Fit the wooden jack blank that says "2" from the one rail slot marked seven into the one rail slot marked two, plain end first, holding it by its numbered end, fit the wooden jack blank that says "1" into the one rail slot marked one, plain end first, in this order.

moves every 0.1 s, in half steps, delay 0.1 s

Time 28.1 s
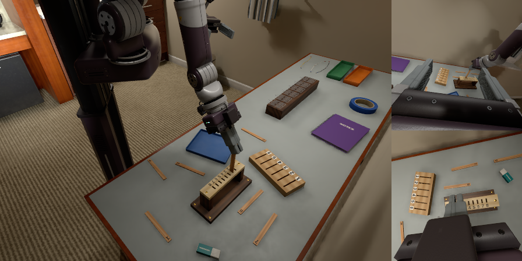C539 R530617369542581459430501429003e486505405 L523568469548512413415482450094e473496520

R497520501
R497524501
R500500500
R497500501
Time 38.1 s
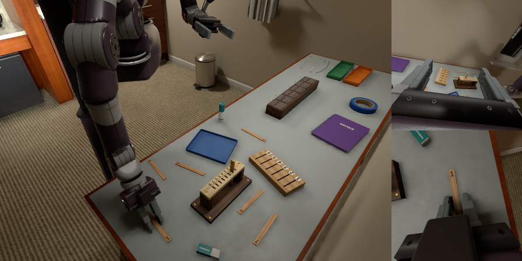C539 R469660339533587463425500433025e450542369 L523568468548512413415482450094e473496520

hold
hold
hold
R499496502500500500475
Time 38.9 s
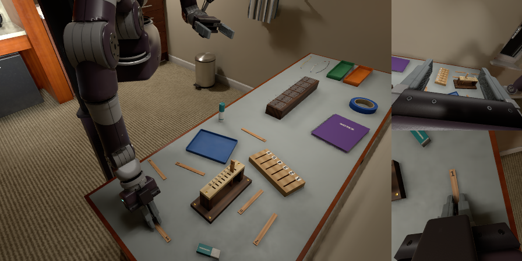C539 R469660339533587463425500433012e450541369 L523568468548512413415482450094e473496520

hold
R500466504498494499500
R501438507498486499500
R502448516500464500500
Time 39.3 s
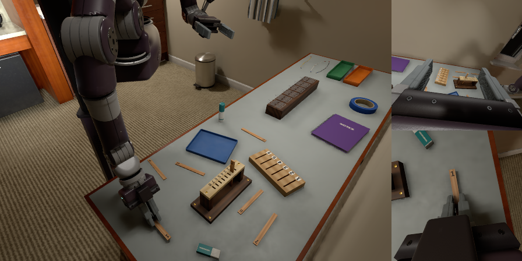C539 R469655339534586463427500431012e449539369 L523568468548512413415482450094e473496520

R503476525501442498500
R501492529501432498500
R499496530501428498500
R498498532500428500500
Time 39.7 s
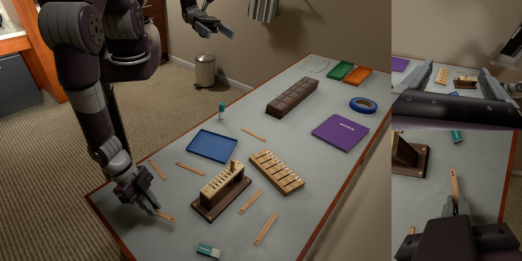C539 R469651344546586480462499407012e444532366 L523568468548512413415482450094e473496520

R497498533500430500500
R497498533500430500500
R495498533503430499500
R492498531502432501500
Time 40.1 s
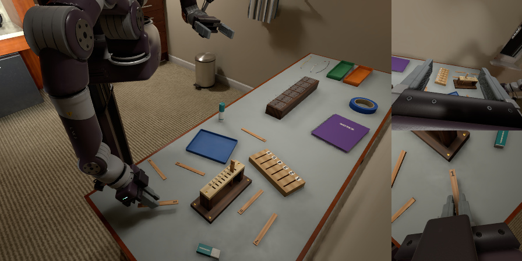C539 R469651351549587510520500402012e441533359 L523568468548512413415482450094e473496520

R492498531500430500500
R492500531500430500500
R491506529500436500500
R494522521500454500500
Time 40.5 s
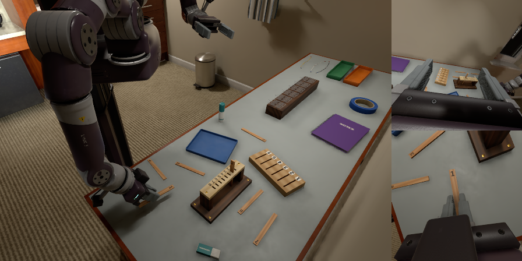C539 R467651357538587533566500425012e446534356 L523568468548512413415482450094e473496520

R497536512500476500500
R498526504500490500500
R499508502
hold
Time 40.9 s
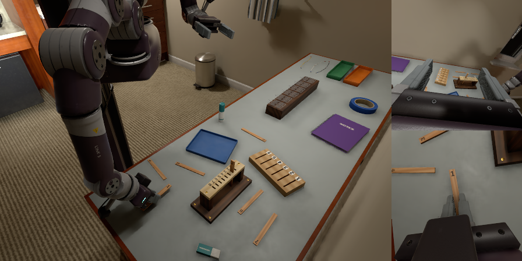C539 R466657358534586537574500433012e447540355 L523568468548512413415482450094e473496520

hold
R499504502
R500512500
R500512500
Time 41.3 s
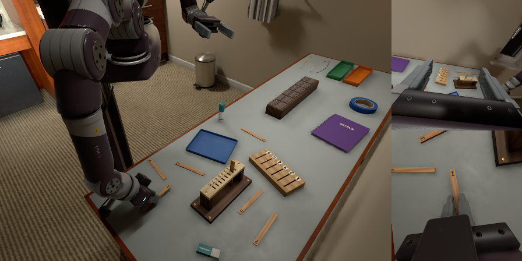C539 R466658359534586537574500433012e447541355 L523568468548512413415482450094e473496520

R499510502
R499506502
R499502502500500500518
hold
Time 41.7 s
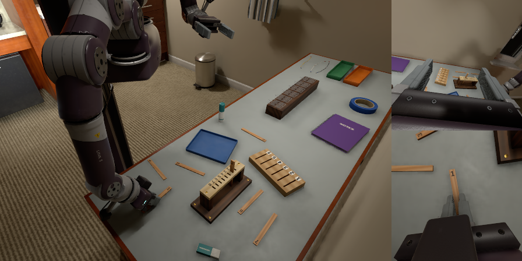C539 R466660359534586537574500433012e447543355 L523568468548512413415482450094e473496520

hold
hold
hold
hold
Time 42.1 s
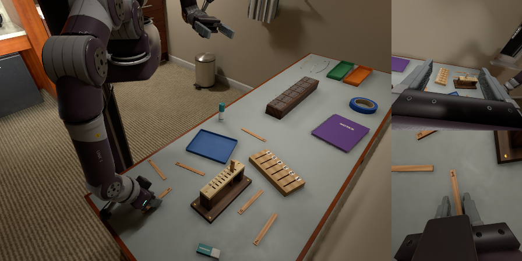C539 R466660359534586537574500433030e447543354 L523568468548512413415482450094e473496520

R505472504494502493500
R511450505486506486503
R520456508471510475500
R528476511457514467500e468480552
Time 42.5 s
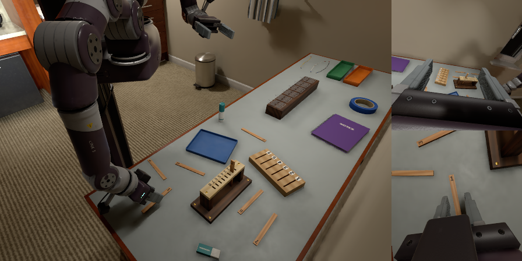C539 R469653359544586526570485431033e444535358 L523568468549512413415482450094e473496520

R527486509449516473500
R523488507442518483500
R519490506439518497500
R515494506439520507503e531504577
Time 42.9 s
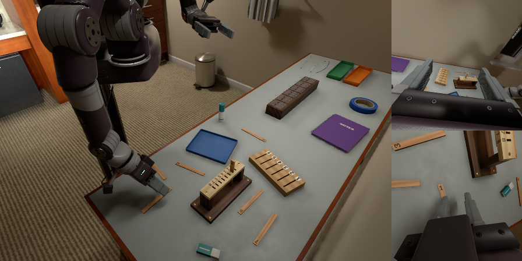C539 R474650361555582485559449437033e443534375 L523568468549512413415482450094e472496520

R512494507442520520500e552506553
R506496507446520532500e582512531
R501498507454520544500e621516521 Le503500499
R496498509462520551500e657520529
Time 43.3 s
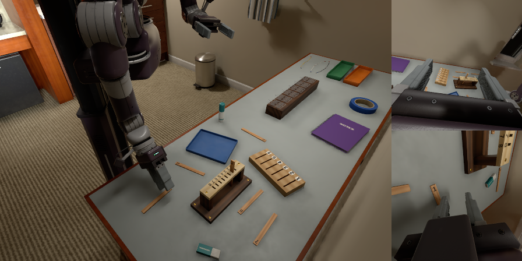C539 R476650362538579451561439449036e452535382 L523567468549512413415482450094e473496520

R494494510468520556500e677518548 Le498500499
R495492511476522559500e672514570
R498490514488522562500e643504578
R499490519499524562500
